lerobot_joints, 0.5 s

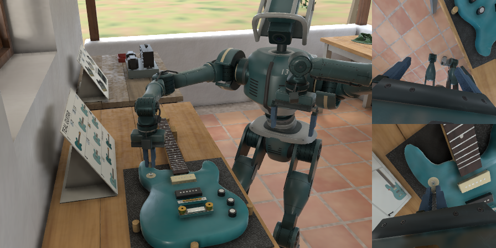R joints 87 30 -82 61 -95 94 0, 599 -233 98, 1 2 -100, -50 87 1, 11. L joints 119 47 -95 114 -65 97 -112, 378 176 245, 0 0 -100, 0 -100 0, 110. Torso joints 342. Base. Camera 1427 476 745, -75 -51 -42, -55 83 -2
{"right_j1.pos": 86.7, "right_j2.pos": 30.3, "right_j3.pos": -81.5, "right_j4.pos": 60.8, "right_j5.pos": -95.4, "right_j6.pos": 93.5, "right_j7.pos": 0.2, "right_grip.pos": 10, "left_j1.pos": 119.4, "left_j2.pos": 47.2, "left_j3.pos": -94.7, "left_j4.pos": 113.8, "left_j5.pos": -64.9, "left_j6.pos": 97.4, "left_j7.pos": -112.5, "left_grip.pos": 100, "t1.pos": 342.1, "forward.pos": 0.0, "left.pos": 0.0, "turn_left.pos": 0.0}

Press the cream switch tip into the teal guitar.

{"right_j1.pos": 85.7, "right_j2.pos": 30.6, "right_j3.pos": -81.7, "right_j4.pos": 61.2, "right_j5.pos": -95.7, "right_j6.pos": 92.5, "right_j7.pos": 0.3, "right_grip.pos": 0, "left_j1.pos": 119.3, "left_j2.pos": 47.2, "left_j3.pos": -94.7, "left_j4.pos": 113.8, "left_j5.pos": -64.9, "left_j6.pos": 97.4, "left_j7.pos": -112.5, "left_grip.pos": 100, "t1.pos": 342.1, "forward.pos": 0.0, "left.pos": 0.0, "turn_left.pos": 0.0}
